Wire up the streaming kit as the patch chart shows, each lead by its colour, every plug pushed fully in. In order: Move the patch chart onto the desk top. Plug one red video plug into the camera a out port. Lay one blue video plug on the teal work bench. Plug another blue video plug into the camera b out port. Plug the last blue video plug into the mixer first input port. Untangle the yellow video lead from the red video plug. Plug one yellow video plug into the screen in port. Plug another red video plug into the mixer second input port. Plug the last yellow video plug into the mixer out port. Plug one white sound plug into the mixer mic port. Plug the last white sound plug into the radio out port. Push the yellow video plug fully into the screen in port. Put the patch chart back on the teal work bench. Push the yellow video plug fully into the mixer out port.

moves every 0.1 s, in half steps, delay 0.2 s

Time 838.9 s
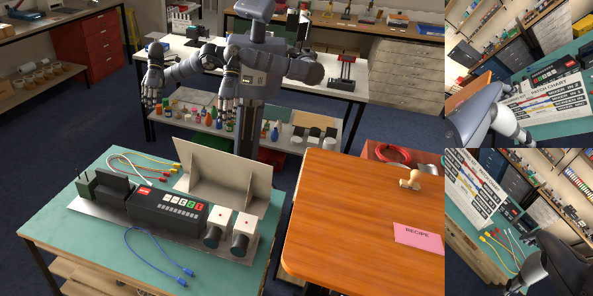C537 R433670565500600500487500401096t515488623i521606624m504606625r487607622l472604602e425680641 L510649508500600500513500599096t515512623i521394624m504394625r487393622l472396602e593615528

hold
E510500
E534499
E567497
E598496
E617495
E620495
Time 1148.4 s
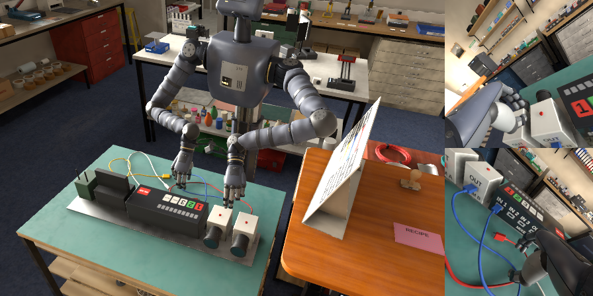C537 R472729492500600500468500405042t515518625i524576626m506574625r490540566l479539560e428689578 L516703440498594466506534594016t515468624i524438625m506437625r490460566l479461560e592633468

Rt500502499i500497499m500498499
Rt501512497i499493498m499494498r500500498l500500498
Rt500503499i500498499m500498499r499500500l501500500
Rt500509498i500496499m500495499r500500498l500500498
Rt499495501i501504501m500502501r500500502l500500501
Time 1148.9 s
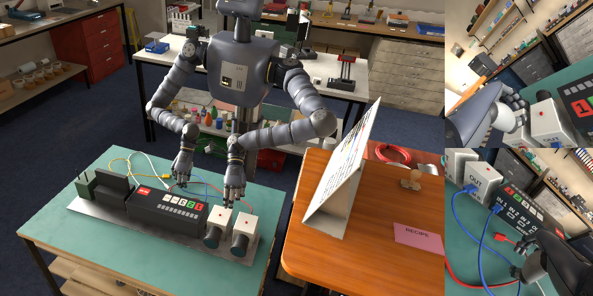C537 R472728492500600500468500405029t515524624i523568625m506569625r490540566l479539560e428689578 L516703440498594466506534594016t515468624i524438625m506437625r490460566l479461560e592633468

hold
Rt500494502r500500502
hold
hold
hold
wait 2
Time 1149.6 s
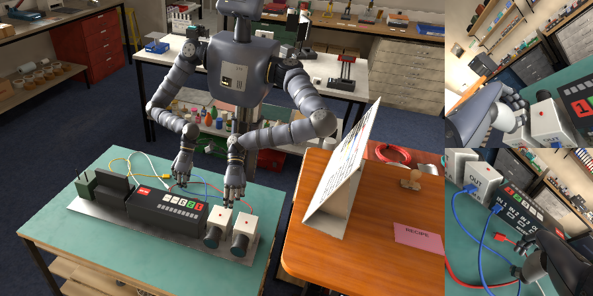C537 R472729492500600500468500405028t515525624i524568625m506568625r490540566l478539560e428689578 L516703440498594466506534594016t515468624i524438625m506437625r490460566l479461560e592633468

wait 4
R500496500
R500480500
R501464497500498496500e488486490
R502460492499494489500
R505464484497490481500
R508480473496486471500
R509494466495480462500
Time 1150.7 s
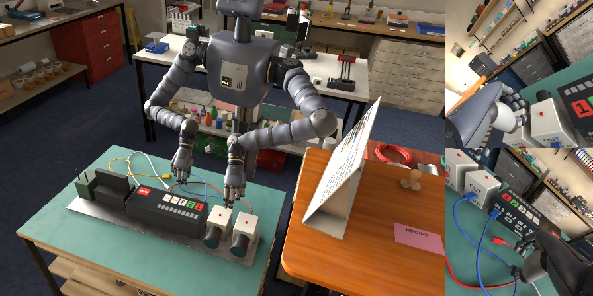C537 R472722491504600499470501405028t515525625i524568625m506568625r490540566l478539560e426687577 L516702440498594466506534594016t515468624i524438625m506437625r490460566l479461560e592633468

R510500463494478460500
R511502462492480459500
R510508463493482461500
R509516466495484464500
R506530474496488475500
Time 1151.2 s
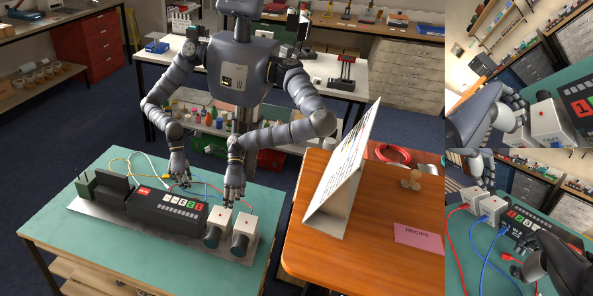C537 R476719483533594498486503401028t515525625i524568625m506568625r490540566l478539560e422684578 L516703440498594466506534594016t515468624i524438625m506437625r490460566l479461560e592633468

R501544486497494486500
R502546495498498492500
R503536501
R501520502
hold
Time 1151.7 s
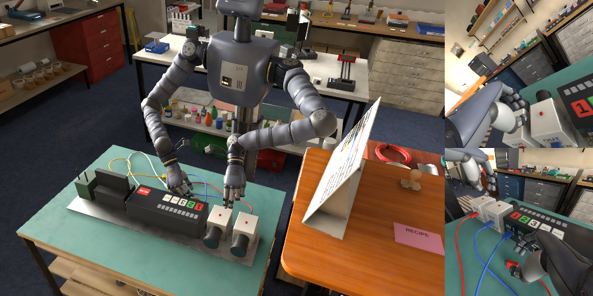C537 R478728476555584499498501400028t515525625i524568625m506568625r490540566l478539560e424685576 L516703440498594466506534594016t515468624i524438625m506437625r490460566l479461560e592633468

hold
R501502502
R501516502500498500500
R502530499
R502534499
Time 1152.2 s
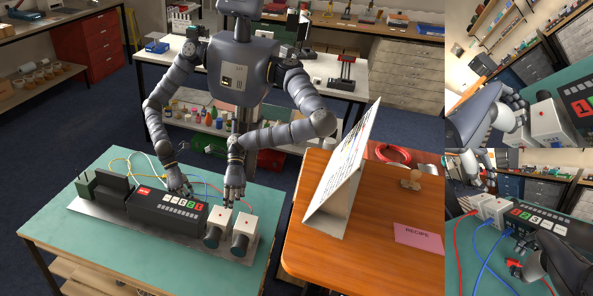C537 R479730477555583499498500400028t515525625i524568625m506568625r490540566l478539560e425686577 L516703440498594466506534594016t515468624i524438625m506437625r490460566l479461560e592633468

R500530500
R500516500
R500504500
hold
hold
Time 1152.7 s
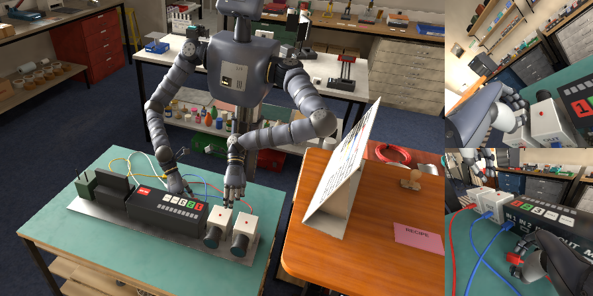C537 R479738476555583500499500400028t515525625i524568625m506568625r490540566l478539560e427688576 L516702440498594466506534594016t515468624i524438625m506437625r490460566l479461560e592633468

Rt500506500i500496500m500496500 L501522502
L503542501e483508498
Rt500506500i500496500m500496500 L503546501e472496495
Rt500505500i500496500m500496500 L500536500e472492495
Rt500505500i500496500m500496500 L500526500e482492496
Rt500505500i500496500m500496500 L501516502e483496498
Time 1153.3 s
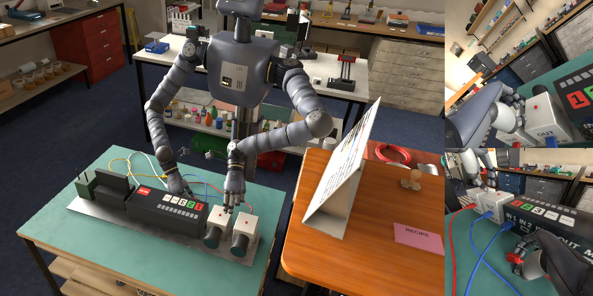C537 R479738476555583500499500400019t515531625i524565625m506564625r490540566l478539560e427688576 L516710440498594466506534594016t515468624i524438625m506437625r490460566l479461560e589634467

Rt500505500i500495500m500496500 L501514502e486500499
Rt500505499i500495500m500496500 L502518499t500502501e490500498
Rt500502499i499499500m501500500 L503518496t501504502
Rt501512496i499496498m500496498r500500499l501500499 L502516495502498499500t501506502
Rt502522491i498492496m500492495r500500497l501500497 Lt501508503
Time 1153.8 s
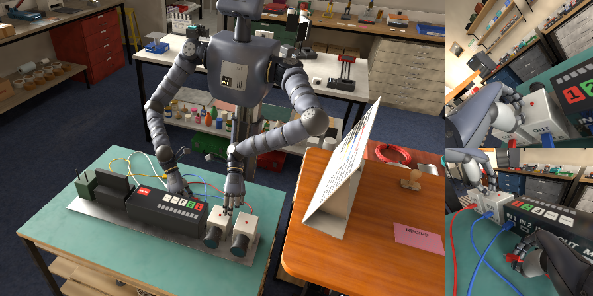C537 R479738477555583499499500400009t515535625i524559626m506559626r490540566l478539560e427688576 L516713441497594465506535594011t514464622i524438625m506437625r490460566l479461560e585632467

R498498496t503528488i498487495m499488494 Lt501510503
R498480496r500500497 Lt501511503
R498458496t503525489r500500497l501500498 L503516496t501512503
R501446497504504495500r500500497l501500498 Lt502513503
R501448497510512488500r500500497l500500498 Lt502514503
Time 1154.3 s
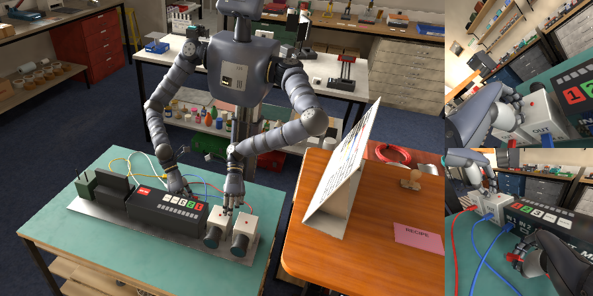C537 R479734477555583499499500400006t515538624i524559625m506559625r490540563l479539557e426687577 L516713440497594466506534594011t514463623i524438625m506437625r490460566l479461560e584632467

R499466498516520480500r500500497l500500498e493496504 Lt502515503
R500484500522526473500e499502507 Lt502515503
R500492500524530469500m499488494r500501497l500501498 Lt502516503
R501496502524532469500 Lt502517503
R501498502524532469500 Lt502517504
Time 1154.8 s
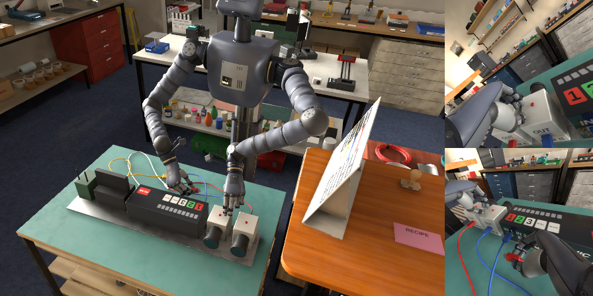C537 R479724477569573499483515403006t515538624i524559625m506559625r491540559l479539554e424686578 L516713440497594466505535594012t515465623i524438625m506437625r490460566l479461560e584632467

R502498504525532471500r499501499l500501499 Lt502518504
R502496504525532471500
R501496502524532469500 Lt502519503
R503498501524532469500r500502499l500501499
R504496503524532469500 Lt503520502
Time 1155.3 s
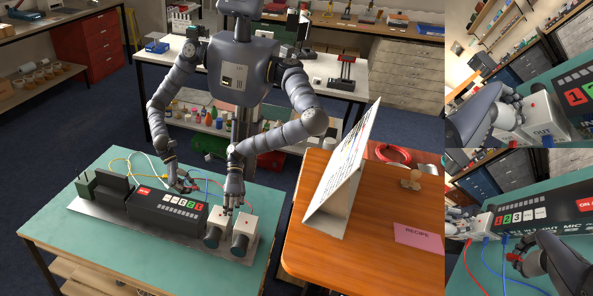C537 R481722479585551489463544418006t515538624i524559625m506559625r490541557l478541552e428690582 L516713440497594465505535594013t515466624i524438625m506437625r490460566l479461560e584632467

R504496503524532469500
R503498505524532469500 Lt503521502
R503498505524530469500
R505496504524530469500
R506496503525532471500 Lt502521503
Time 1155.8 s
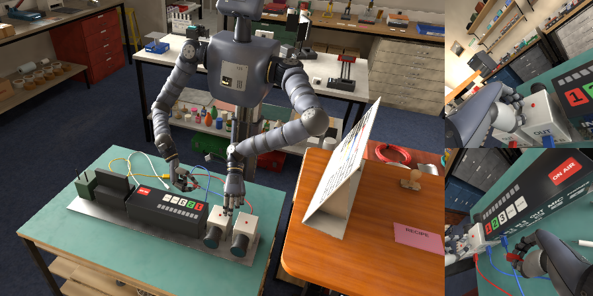C537 R482720479591530472459570441006t515538624i524559625m506559625r490543556l478542551e433694587 L516713440497594465505535594015t515467624i524438625m506437625r490460566l479461560e585632467

R505496504525532471500
R505494504524532469500
R506494503524532469500 Lt502521503
R506496503524532469500 Lt503522503
R507494505522532470500
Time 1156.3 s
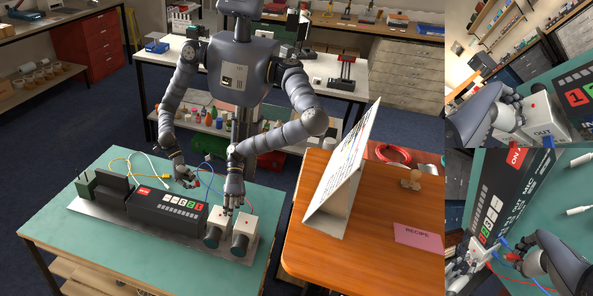C537 R483717481584511447471592474006t515538624i524559625m506559625r490543556l478542551e439699591 L516713439497594465505535594015t515467624i524438625m506437625r490460566l479461560e585632467

R507496505522530470500
R505498502523528472500e527510508
R502506495518524479500
R501516488512516484500
R497526481508510489500
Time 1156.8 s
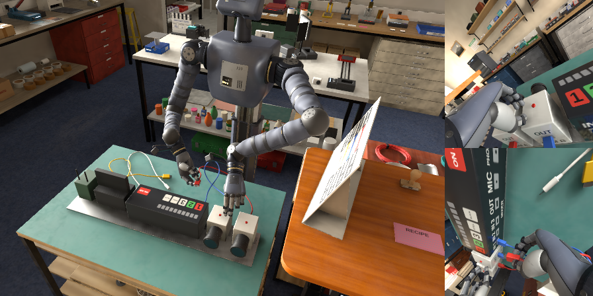C537 R484716481568504427495600500006t515538624i524559625m506559625r490543556l478542551e448702595 L516713439497594465505535594016t515468624i524438625m506437625r490460566l479461560e585632467

R494532476504506495500t504524489
R490540473502502499500
R490544469 Lt502521502
R491542471
R491536475t503526489m499488495
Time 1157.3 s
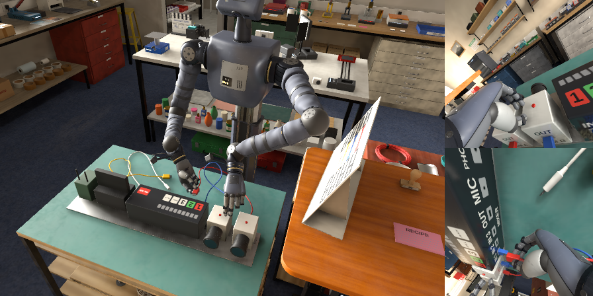C537 R483724476563503422501600505006t515538624i524559625m506559625r490543556l478542551e452703592 L516713439497594465505535594015t515468624i524438625m506437625r490460566l479461560e585632467

R494522485
Lt502521503
R499502498502502499500
hold
hold
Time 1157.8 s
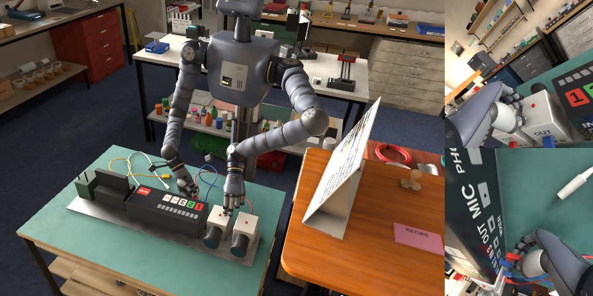C537 R482730472563503422502600505006t515538624i524559625m505559625r490543556l478542551e453703588 L516713439497594465505535594016t515468624i524438625m506437625r490460566l479461560e585632467

hold
hold
R498502496
hold
R498502496
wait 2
R499500494504502507500t504529486i497485494m500486493
R498498492508502514500t504531485i497484494m500485493
R497496490508502514500t504532484m500484492
R496498488506502511500
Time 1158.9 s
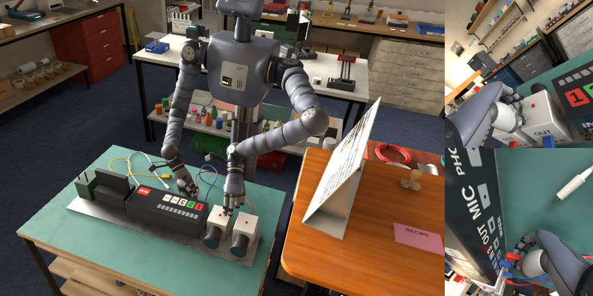C537 R481730471562505422500600507006t515538624i524559625m505559625r490543556l478542551e453703587 L516713439497594465505535594015t515468624i524438625m506437625r490460566l479461560e585632467

hold
hold
hold
R501502497504504495500
R502502495507506492500
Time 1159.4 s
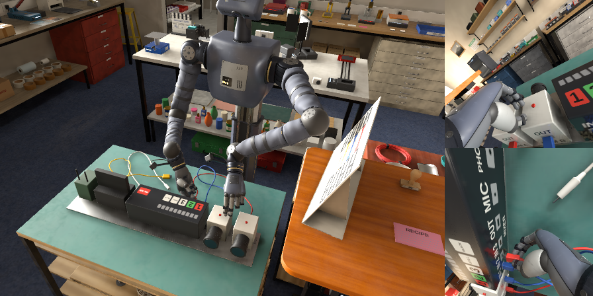C537 R481730470560513421492599511006t515538624i525558625m508559625r490543556l478542551e453703585 L516713439497594465505535594015t515468624i524438625m506437625r490460566l479461560e585632467

R498502492506504494500
R497502490 Lt501521502
R496500488
R496500488
R497500490
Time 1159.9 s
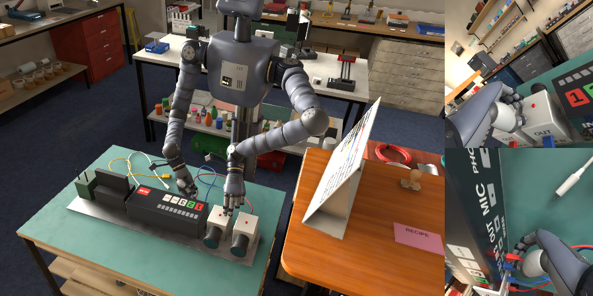C537 R481730469559514420496599515006t514538624i525558625m508559625r490543556l478542551e454703583 L516713439497594465505535594015t515468624i524438625m506437625r490460566l479461560e585632467

hold
hold
hold
hold
hold
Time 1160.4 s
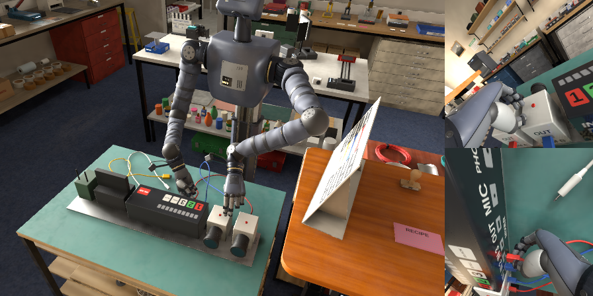C537 R481730468559514420496599515006t514538624i525558625m508559625r490543556l478542551e454702582 L516713439497594465505535594015t515468623i524438625m506437625r490460566l479461560e584632467

Lt502520503
R497498490501500497500
R495496487501498493500
R493496483501498493500t507533484
R494496480
R495496478
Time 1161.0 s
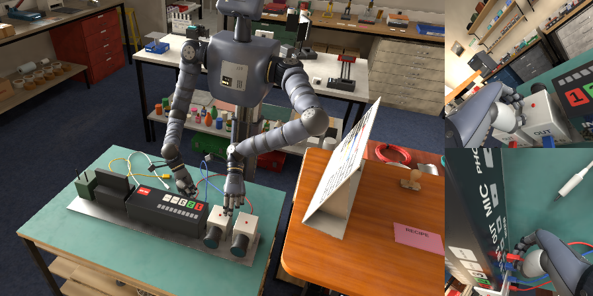C537 R480730468560513421499599516006t513538624i525558625m508559625r490543556l478542551e454702582 L516713439497594465505535593015t515467624i524438625m506437625r490460566l479461560e584632467

R494496476
R494494476 Lt501521503
Rt506532484
hold
hold
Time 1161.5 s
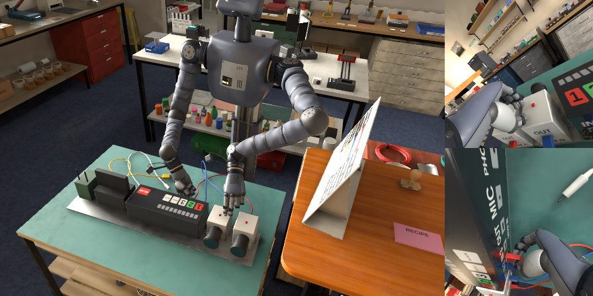C537 R480729466560513421500599517005t513539624i525558625m508560625r490543556l478542551e453702579 L516713440497594465505535593015t516467624i524438625m506437625r490460566l479461560e584632467

hold
R497496486t504523490i497489496m498488495
R498496488t501507498i499497499m499496499e494498497
Rt500499500i500501500m500501500
R497494490t500498500i501502500m501502500
R489492506t501496500i500503500m501502499
R478488523t501494500i500503499m500503499
